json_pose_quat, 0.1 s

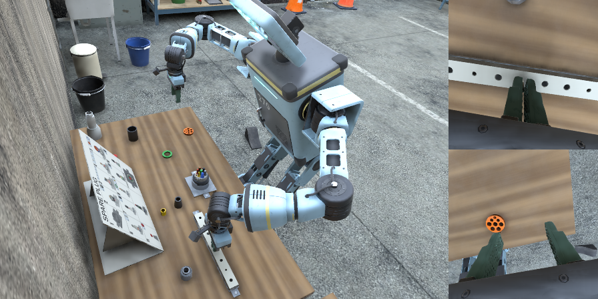R 407 -347 166, 0 0 -100, -1 -100 0, 58. L 518 386 56, 0 0 -100, -5 -100 0, 5. Base. Camera 777 828 954, -37 -64 -67, -90 42 8
{"right": {"position": [0.407, -0.347, 0.166], "rotation": [0.002, 1.000, -0.006, -0.001], "gripper": 0.058}, "left": {"position": [0.518, 0.386, 0.056], "rotation": [0.000, -1.000, 0.026, -0.002], "gripper": 0.005}, "base": [0.000, 0.000, 0.000]}

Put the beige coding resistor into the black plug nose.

{"right": {"position": [0.407, -0.346, 0.166]}, "left": {"position": [0.517, 0.385, 0.074]}}
